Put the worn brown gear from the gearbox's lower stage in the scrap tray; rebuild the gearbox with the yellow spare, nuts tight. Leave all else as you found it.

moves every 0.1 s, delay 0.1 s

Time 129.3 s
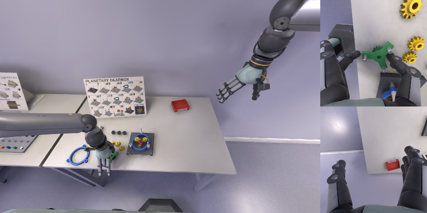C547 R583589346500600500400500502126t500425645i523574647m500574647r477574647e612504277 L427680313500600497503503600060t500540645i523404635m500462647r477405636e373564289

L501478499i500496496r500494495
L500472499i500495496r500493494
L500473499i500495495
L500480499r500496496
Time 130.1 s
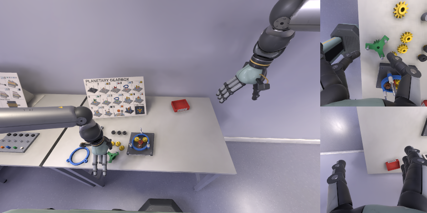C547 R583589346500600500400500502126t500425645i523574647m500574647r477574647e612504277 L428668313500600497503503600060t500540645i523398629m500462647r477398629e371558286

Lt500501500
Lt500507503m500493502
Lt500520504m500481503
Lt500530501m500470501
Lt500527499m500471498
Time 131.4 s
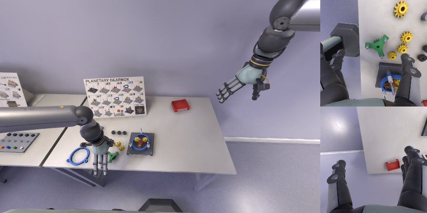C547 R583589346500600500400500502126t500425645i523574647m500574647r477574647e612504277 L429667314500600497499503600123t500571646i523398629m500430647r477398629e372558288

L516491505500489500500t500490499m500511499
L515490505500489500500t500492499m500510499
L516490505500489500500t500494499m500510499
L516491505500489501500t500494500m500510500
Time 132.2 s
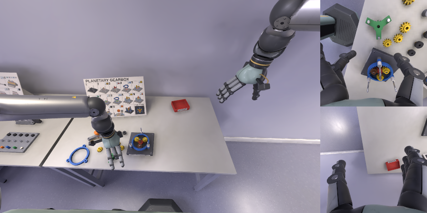C547 R583589346500600500400500502126t500425645i523574647m500574647r477574647e612504277 L443659319501600497466503594079t500554645i523398629m500457644r477398629e381555298

L515493505500489500500t500491498m500511488
L515494505500490500500t500491495m500510492
L516495505500489500500t500491492m500510497
L516497505500489500500t500491489m500509499
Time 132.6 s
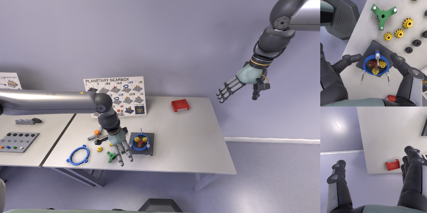C547 R583589346500600500400500502126t500425645i523574647m500574647r477574647e612504277 L449657321501600498451503587055t500544643i523398629m500471631r477398629e386555302

L515498505500489500500t500491488m500505500
L515499505500489500500t500490491m500505500
L515499504500489500500t500492495m500505500
L516499505501489500500t500493498
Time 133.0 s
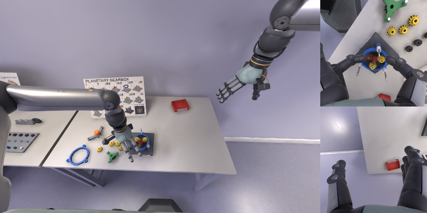C547 R583589346500600500400500502126t500425645i523574647m500574647r477574647e612504277 L456656324502600497437503577035t500532630i523398629m500479631r477398629e392556306

L515499505501490500500t500494500
L515499505500489500500t500493501
L515500505500489500500t500495500
L514500504500490500500t500495500e515500509
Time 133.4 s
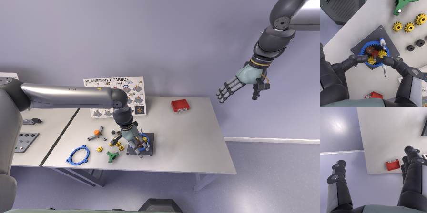C547 R583589346500600500400500502126t500425645i523574647m500574647r477574647e612504277 L463656327502600498425503566025t500525629i523398629m500482631r477398629e398557310

L512502503500491500500t500500499
L508506502501494499500t500499499i500500501m500504498r500501501
L505509501501496499500t500499500m500500499r500499500
L501507500t500499500m500501499
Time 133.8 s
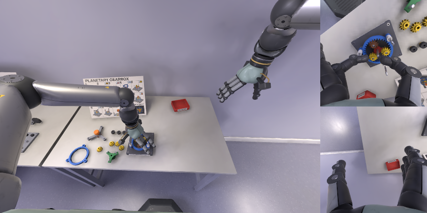C547 R583589345500600500400500502126t500425645i523574647m500574647r477574647e612504277 L468657328502600499418503557021t500522629i523397629m500484630r477398629e401558312

L500502499500500500500t500497500m500498501
Lt500498500
hold
L500502499i500500499
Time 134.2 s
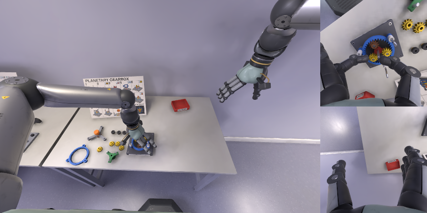C547 R583589345500600500400500502126t500425645i523574647m500574647r477574647e612504277 L468659329502600498417503556020t500520629i523398630m500482630r477397629e402558312

L499510499
L499520499i500499499
L499529499
L499533498
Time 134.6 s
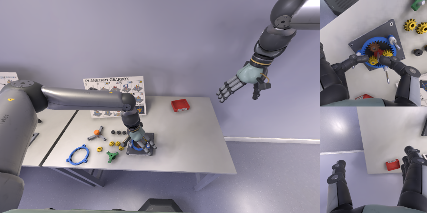C547 R583589346500600500400500502126t500425645i523574647m500574647r477574647e612504277 L468667329502600498417503556020t500520629i523397629m500482631r477397629e403563312

L499527498
L500516499
L500508499
hold
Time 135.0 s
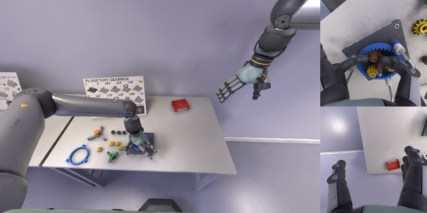C547 R583589345500600500400500502126t500425645i523574647m500574647r477574647e612504277 L468675328502600498417503556020t500520629i523397629m500482630r477397629e404568312

hold
hold
hold
Lt500499500m500501500
Lt500496500m500504500
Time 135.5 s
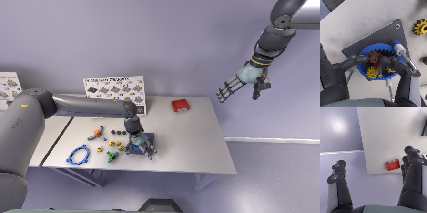C547 R583589346500600500400500502126t500425645i523574647m500574647r477574647e612504277 L468675329502600498417503556020t500520629i523397629m500482630r477397629e404568312

Lt500495500m500505500
Lm500505500
Lt500500499i500501501m500502499r500501501
Lt500498498i500505504m500506496r500504504
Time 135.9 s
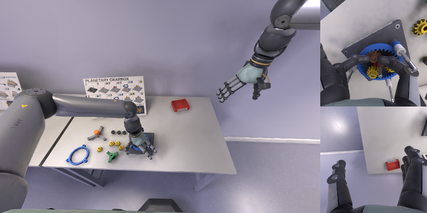C547 R583589346500600500400500502126t500425645i523574647m500574647r477574647e612504277 L468675329502600499417503556014t500517629i523397629m500485631r477397629e404568312

Lt500496497i500506505m500509494r500506505
Lt500495497i500506505r500506505
Lt500494497i500506505m500509496r500506505
Lt500494498i500506505m500508497r500506505
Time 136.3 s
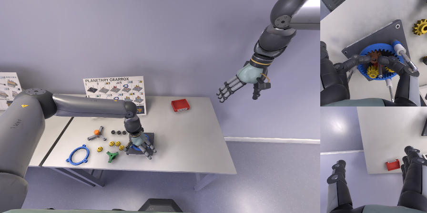C547 R583589346500600500400500502126t500425645i523574647m500574647r477574647e612504277 L468675328502600499417503556012t500517628i523403634m500487629r477402633e404568312

Li500507505r500506505
Li500507504r500506505
Li500506504m500509496r500507505
L498500500i500506504
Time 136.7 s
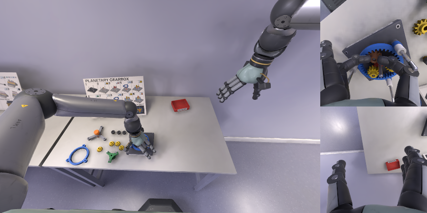C547 R583589346500600500400500502126t500425645i523574647m500574647r477574647e612504277 L468675329502600499417503556012t500516628i523411640m500487630r477406636e404568313

L498494500i500507504
L498485500i500504502r500505503
L499475500e498484501
L500467498i500502501r500504502e497478501
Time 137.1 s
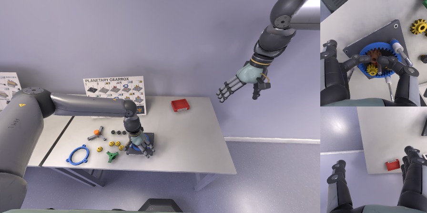C547 R583589346500600500400500502126t500425645i523574647m500574647r477574647e612504277 L468671329502600499417503556011t500516628i523417643m500487630r477411640e403565312

L500462499r500504502
L500463499i500503501r500505503
L500469499e499478500
L500476499m500509495r500504502e501477501
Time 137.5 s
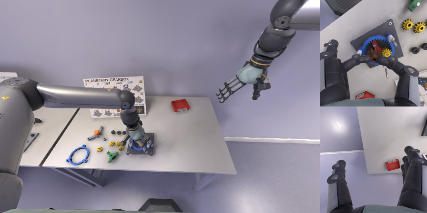C547 R583589345500600500400500502126t500425645i523574647m500574647r477574647e612504277 L468656329502600499417503556011t500516628i523420644m500487630r477416643e401555312

L500485499i500502501r500502501e503483501
L500494499e502493501
Lr500501500e503499501
hold
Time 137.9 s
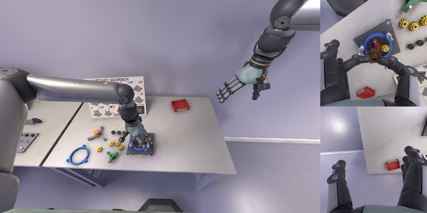C547 R583589346500600500400500502126t500425645i523574647m500574647r477574647e612504277 L468651328502600499417503556011t500516628i523422645m500487630r477419644e401551312

hold
Lr500502501
hold
L499499498
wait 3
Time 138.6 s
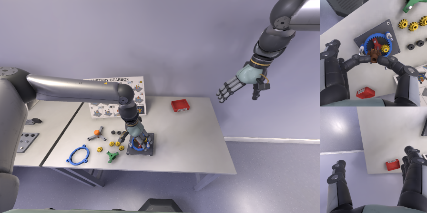C547 R583589345500600500400500502126t500425645i523574647m500574647r477574647e612504277 L468651328502600498417503556011t500516628i523422645m500487630r477422645e401551312

B502499496
B505498485
L500500500 B510496472
B515494460
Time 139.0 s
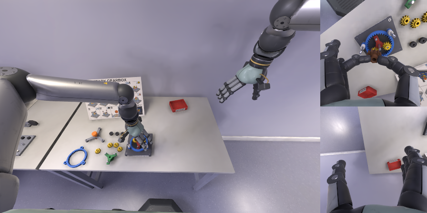C546 R583589346500600500400500502126t500425645i523574647m500574647r477574647e613504278 L468651329503600499417503556011t500516628i523422645m500487630r477422645e402551313

B519491450
B521490440
B523489433
B525488428
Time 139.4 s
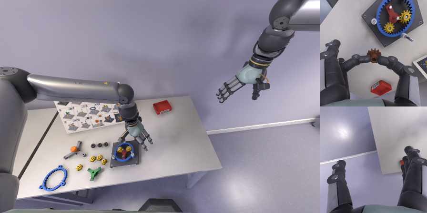C547 R583589345500600500400500502126t500425645i523574647m500574647r477574647e612504276 L468651328502600498417503556011t500516628i523422645m500487630r477422645e401551311

B527487424
B526487426
B526487428
B524489434
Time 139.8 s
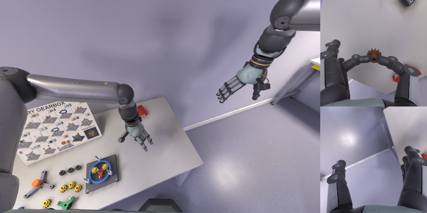C547 R583589345500600500400500502126t500425645i523574647m500574647r477574647e612504276 L468651328502600498417503556011t500516628i523422645m500487630r477422645e401551311

B521490439
B517492450
B514494461
B510496473
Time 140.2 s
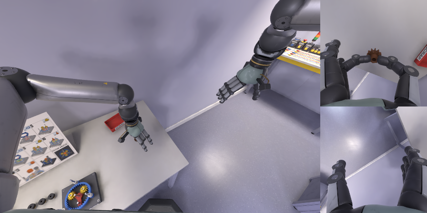C547 R583589345500600500400500502126t500425645i523574647m500574647r477574647e612504276 L468651328502600498417502556011t500516628i523422645m500487630r477422645e400551311

B505498486
hold
hold
hold
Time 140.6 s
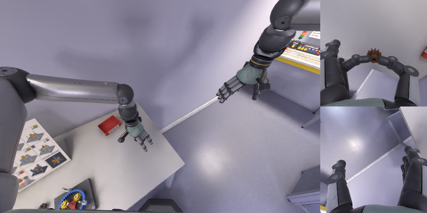C547 R583589345500600500400500502126t500425645i523574647m500574647r477574647e612504276 L468651328502600498417503556011t500516628i523422645m500487630r477422645e401551312

hold
hold
L492502506500497500500
L482505513500494500500
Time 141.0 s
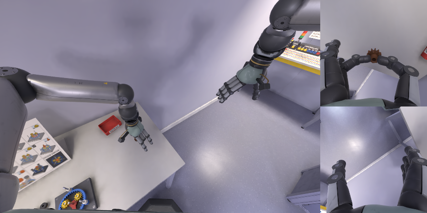C547 R583589346500600500400500502126t500425645i523574647m500574647r477574647e612504277 L467652330502600498416503555011t500516628i523422645m500487630r477422645e400551311

L472508520500491500500
L465510526500488500500
L461512530501486500500
L462512530501486500500
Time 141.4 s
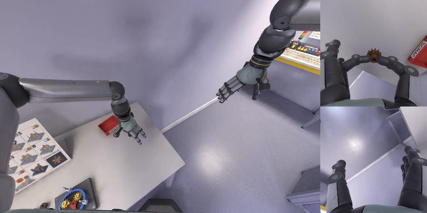C547 R583589345500600500400500502126t500425645i523574647m500574647r477574647e612504277 L453656341502600499408503539011t500516628i523422645m500487630r477422645e394554308

L462512529500487500500
L462512530500487500500e496505498
L463512530501486500500e499505500
L462511531501486500500e501508500
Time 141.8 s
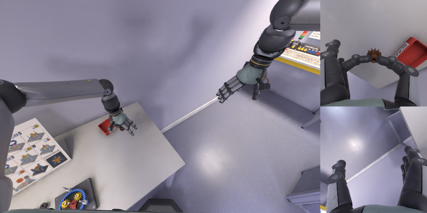C547 R583589345500600500400500502126t500425645i523574647m500574647r477574647e612504277 L437662354503600499402503520011t500516628i523422645m500487630r477422645e391556306

L461511530501486500500e503509501
L462511530501486500500e508510506
L463512529501487500500e512510508
L466510528501488500500e516512510
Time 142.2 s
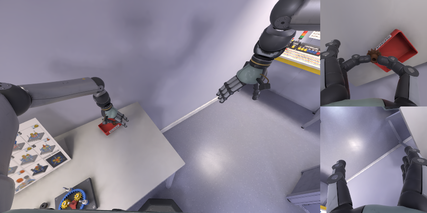C547 R583589345500600500400500502126t500425645i523574647m500574647r477574647e613504277 L421667368503600500400503499011t500516628i523422645m500487630r477422645e393560307

L472508522500490501500
L481505515501493501500
L490502506501496500500
hold
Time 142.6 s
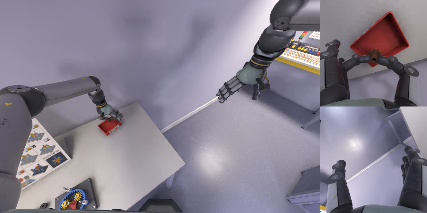C547 R583589345500600500400500502126t500425645i523574647m500574647r477574647e612504276 L411671375503600500401503488011t500516628i523422645m500487630r477422645e398564309

L500498499
hold
hold
hold
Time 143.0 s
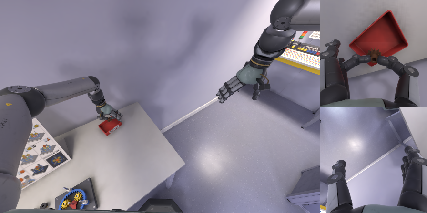C547 R583589345500600500400500502126t500425645i523574647m500574647r477574647e612504277 L411670376503600500401503488011t500516628i523422645m500487630r477422645e398564309

hold
L502507498
L503517497
L502525498
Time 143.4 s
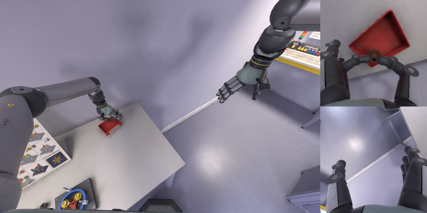C547 R583589345500600500400500502126t500425645i523574647m500574647r477574647e612504277 L412674376503600500401503488011t500516628i523422645m500487630r477422645e399566310

L501528498
L501522498
L501514498
L500506499
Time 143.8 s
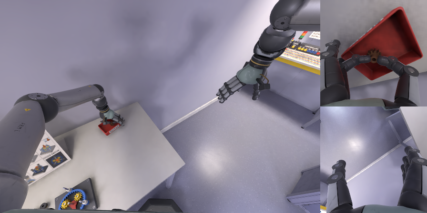C547 R583589345500600500400500502126t500425645i523574647m500574647r477574647e612504276 L412684375503600500401503488011t500516628i523422645m500487630r477422645e403573311

hold
hold
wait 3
L500498498
hold
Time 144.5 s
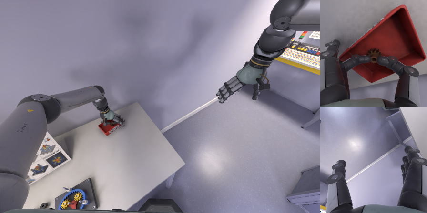C547 R583589345500600500400500502126t500425645i523574647m500574647r477574647e612504277 L412685375503600500401503488011t500516628i523422645m500487630r477422645e403573311

hold
hold
Lt500497499m500505498
Lt500499500m500501500
Lt500501500m500499500
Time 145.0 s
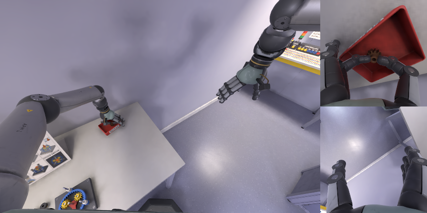C547 R583589345500600500400500502126t500425645i523574647m500574647r477574647e612504277 L412684375503600500401503488012t500516629i523422645m500487631r477422645e403573311

hold
Lt500502499m500500499
Lm500499499
Lt500503499m500498499
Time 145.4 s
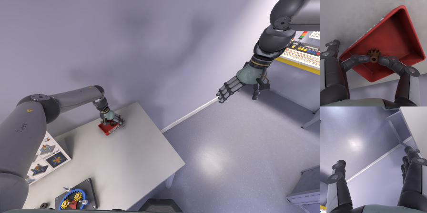C547 R583589345500600500400500502126t500425645i523574647m500574647r477574647e612504277 L412684375503600500401503488015t500518628i523422645m500485630r477422645e403573311

Lt500503500m500497500
Lt500502500i500498499m500498500r500498499
Lt500500501i500487493r500487493
L500492498i500482489r500485491
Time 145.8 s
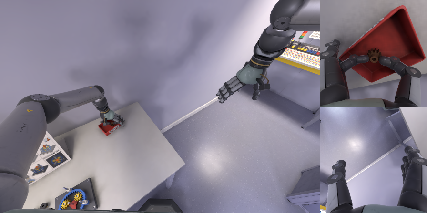C547 R583589345500600500400500502126t500425645i523574647m500574647r477574647e612504277 L412684375503600500401503488020t500520628i523419644m500483630r477419644e403573311

L500480498i500481488r500485491
L499470493500504500500i500487491r500488491
L497466485500511500500i500492494r500490492
L494471479500516500500i500496497r500493494
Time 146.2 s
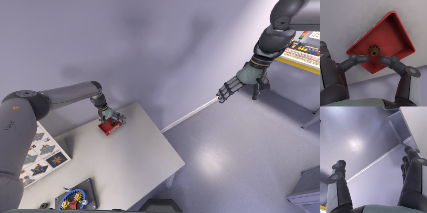C547 R583589345500600500400500502126t500425645i523574647m500574647r477574647e612504276 L412674373503600500400503496019t500520629i523400632m500483630r477402633e395565308

L493480477500518500500e479481489
L494487476499518500500e484485490
L494488476499519500500i500498498r500499499e485485489
L494489477500519500500e484488488
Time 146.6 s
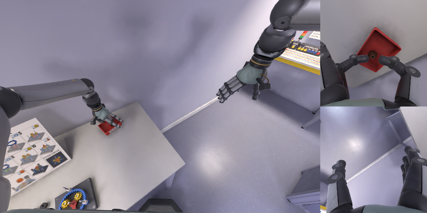C547 R583589345500600500400500502126t500425645i523574647m500574647r477574647e612504277 L409666363503600500403503523019t500520629i523399631m500483630r477398630e386557302

L494489476500519500500
L494488476500519500500i500497497
L494488475499519500500
L495488476499518500500
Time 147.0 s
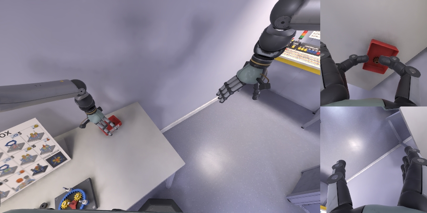C547 R583589345500600500400500502126t500425645i523574647m500574647r477574647e612504277 L406661353502600499414503550019t500520629i523399631m500483630r477398629e378552295

L495489476500519500500
L494489477500519500500
L494488477500519500500
L494488476499519500500
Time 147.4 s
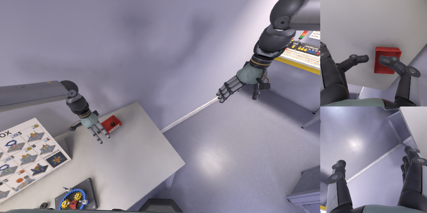C547 R583589346500600500400500502126t500425645i523574647m500574647r477574647e612504277 L404657343502600499432502573019t500520629i523399631m500483630r477398629e371549287

L494489476499518500500
L494489476500519500500e490493484
L495489477500519500500
L495489479500516500500
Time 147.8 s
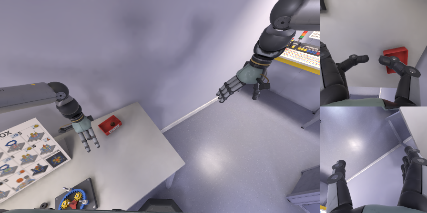C547 R583589346500600500400500502126t500425645i523574647m500574647r477574647e612504277 L401652333501600498456502590019t500520629i523399631m500483630r477398629e366547278

L496492483500512500500
L498495489500508500500
hold
hold
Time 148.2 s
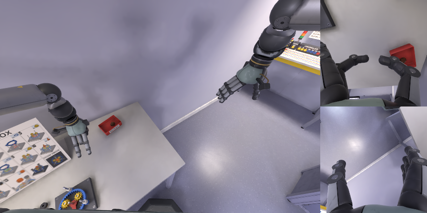C547 R583589346500600500400500502126t500425645i523574647m500574647r477574647e612504277 L400650329501600498467502594019t500520629i523399631m500483630r477398629e363547274

hold
hold
hold
B497501507
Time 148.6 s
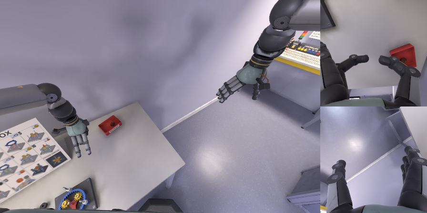C547 R583589346500600500400500502126t500425645i523574647m500574647r477574647e612504277 L400650329501600498467502594019t500520629i523399631m500483630r477398629e363546274

B493502519
B488502532
L498499497500500500500 B483503543
B479504554
